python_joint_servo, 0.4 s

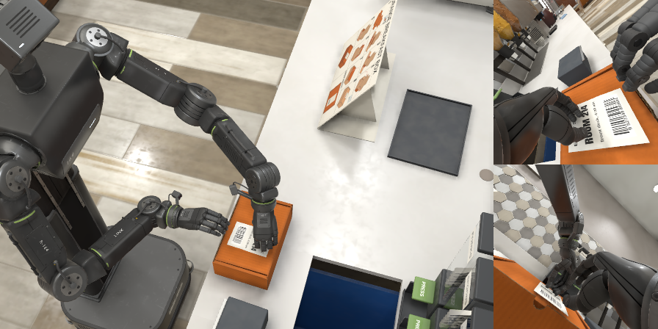R joints 20 22 -73 99 -74 -69 101, 490 -17 1012, 86 5 -51, 52 -1 86, 26, tips 12 19 104, 18 59 106, 3 58 105, -11 59 102, -23 61 92. L joints 56 8 -57 56 66 -63 -37, 595 -10 983, -3 8 -100, -34 94 9, 18, tips 13 -24 105, 18 -55 105, 3 -55 105, -11 -55 102, -23 -57 92. Torso joints 891. Base. Camera 815 -641 2323, -20 53 -83, 95 32 -3
right.servo_j([0.341, 0.391, -1.272, 1.732, -1.284, -1.203, 1.760])
right.gripper.move(0.026)
right.move_thumb(0.012, 0.019, 0.104)
right.move_index(0.018, 0.059, 0.106)
right.move_middle(0.003, 0.058, 0.105)
right.move_ring(-0.011, 0.059, 0.102)
right.move_little(-0.023, 0.061, 0.092)
left.servo_j([0.971, 0.145, -1.003, 0.972, 1.160, -1.101, -0.654])
left.gripper.move(0.018)
left.move_thumb(0.013, -0.024, 0.105)
left.move_index(0.018, -0.055, 0.105)
left.move_middle(0.003, -0.055, 0.105)
left.move_ring(-0.011, -0.055, 0.102)
left.move_little(-0.023, -0.057, 0.092)
torso.move(0.891)
base.move(0.000, 0.000, 0.000)

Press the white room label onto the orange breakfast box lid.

right.servo_j([0.336, 0.414, -1.269, 1.758, -1.280, -1.202, 1.757])
right.gripper.move(0.053)
right.move_thumb(0.012, 0.005, 0.104)
right.move_index(0.018, 0.074, 0.106)
right.move_middle(0.003, 0.075, 0.105)
right.move_ring(-0.011, 0.074, 0.102)
right.move_little(-0.023, 0.074, 0.092)
left.servo_j([0.967, 0.134, -1.005, 0.943, 1.160, -1.090, -0.670])
left.move_middle(0.003, -0.054, 0.105)
